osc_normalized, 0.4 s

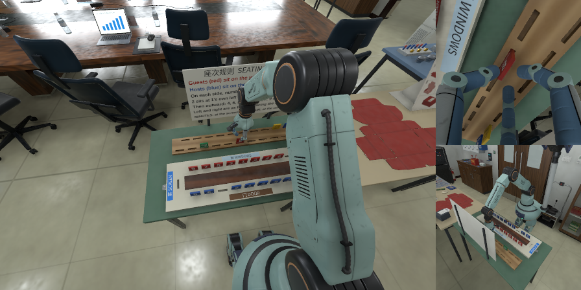R 530 48 60, -2 0 -100, 100 9 -2, 27, tips 0 -22 147, 19 11 146, -19 11 146. Base. Camera 43 205 719, 55 -4 -83, -7 -100 0

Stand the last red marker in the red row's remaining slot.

[0.000, -0.007, -0.018, 0.000, 0.000, 0.000, 0.61, 0.000, 0.000, 0.000, 0.000, 0.000, 0.000, 0.000, 0.000, 0.000, 0.000, 0.000, 0.000]
